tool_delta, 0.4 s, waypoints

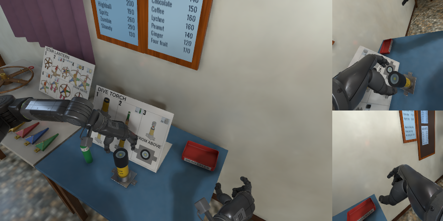R 245 549 280, 12 48 87, 91 -40 10, 41, tips 15 8 124, 15 85 126, 6 43 74, -10 40 66, -21 39 59. L -130 596 428, 0 100 0, -96 0 -28, 76, tips 15 -2 125, 24 -92 126, 6 -92 125, -10 -40 66, -21 -39 60. Base. Camera 819, 5 67 74, 100 -7 0

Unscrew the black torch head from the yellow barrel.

R532398509558498486499t500500500i500500500m500500500l500500500 L500500500500500500500t500499500i500499500m500500500r500500499l501500500 B500500500
